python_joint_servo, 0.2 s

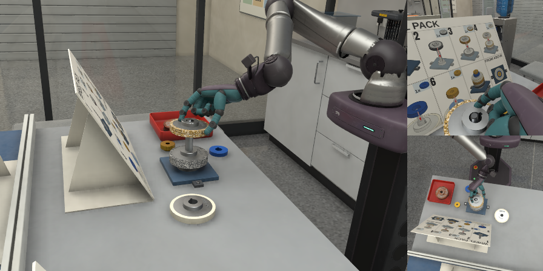R joints 67 73 78 127 35 -73 -31, 562 -78 136, 61 21 -77, 49 -86 15, 45, tips 13 6 125, 16 87 126, 6 45 63, -10 43 56, -22 42 51. Torso joints 718. Base. Camera 936 792 504, -38 -84 -39, -92 40 5
arm.servo_j([1.173, 1.278, 1.365, 2.219, 0.605, -1.266, -0.534])
arm.gripper.move(0.045)
arm.move_thumb(0.013, 0.006, 0.125)
arm.move_index(0.016, 0.087, 0.126)
arm.move_middle(0.006, 0.045, 0.063)
arm.move_ring(-0.010, 0.043, 0.056)
arm.move_little(-0.022, 0.042, 0.051)
torso.move(0.718)
base.move(0.000, 0.000, 0.000)

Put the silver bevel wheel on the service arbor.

arm.servo_j([1.161, 1.283, 1.351, 2.217, 0.593, -1.283, -0.524])
arm.gripper.move(0.030)
arm.move_thumb(0.015, 0.037, 0.121)
arm.move_index(0.017, 0.056, 0.122)
arm.move_middle(0.006, 0.044, 0.062)
arm.move_little(-0.022, 0.042, 0.050)
